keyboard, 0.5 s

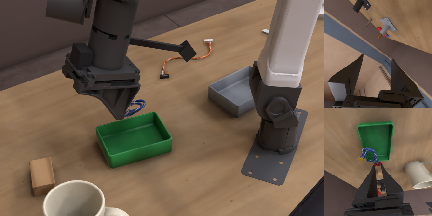R -77 539 667, -26 95 -14, 50 1 -87, 17. L -289 472 257, -71 26 65, -50 46 -73, 75. Camera 624, -1 63 78, 100 1 0

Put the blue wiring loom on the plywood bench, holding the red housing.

R> a31 f19 w69 k1 e6 j2 x3
